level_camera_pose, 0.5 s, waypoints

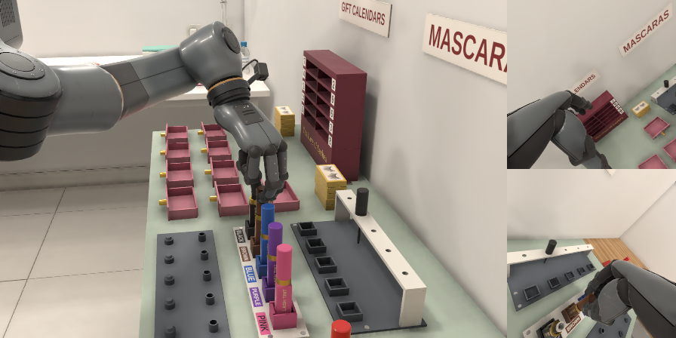R 13 335 711, 0 100 1, 58 1 -82, 10, tips 16 34 123, 25 61 125, 6 60 124, -14 42 56. L -25 58 1044, 0 100 0, -99 0 -12, 96, tips 17 13 122, 29 -106 123, 6 -107 125, -18 -107 121. Base. Camera 448, 0 39 92, 100 0 0
R503584428500600501558501418010t500500500i500500500m500500500r500500500 L494514511500600500401500488096t500500500i500500500m500500500r500500500 B500500500

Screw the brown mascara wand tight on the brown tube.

R503583428500600500554500416000t500502500i500499499m500499499
